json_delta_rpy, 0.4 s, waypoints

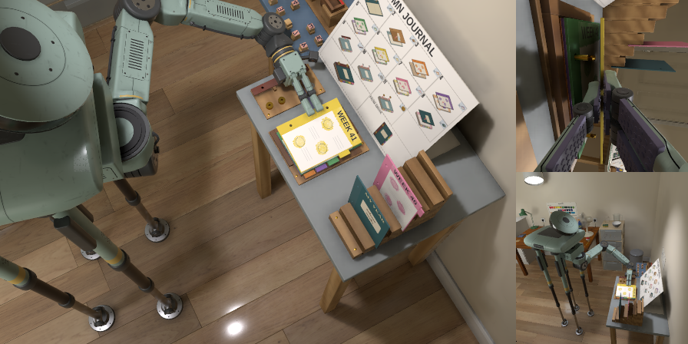R 677 112 833, 25 -95 -19, 6 -19 98, 2. Base. Camera 425 -567 2198, 5 37 -93, 98 -22 -3

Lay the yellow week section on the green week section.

{"arm": {"position": {"x": 0.0, "y": -2.5, "z": -9.5}, "rotation": {"roll": 0.0, "pitch": -0.5, "yaw": 0.0}, "grip": 0.00}, "base": {"forward": 0.1, "left": 0.0, "turn_left": 0.0}}
